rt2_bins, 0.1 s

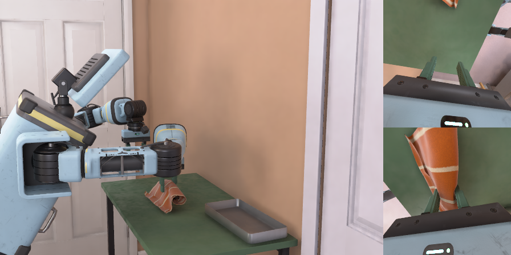R 504 -4 57, -1 0 -100, 100 1 -1, 34. L 441 242 122, 0 0 -100, -100 1 0, 50. Base. Camera 1 -1653 579, 34 93 -17, 94 -34 0

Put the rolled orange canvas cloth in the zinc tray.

0 128 128 142 128 128 128 181 128 128 128 128 128 128 139 128 128 128
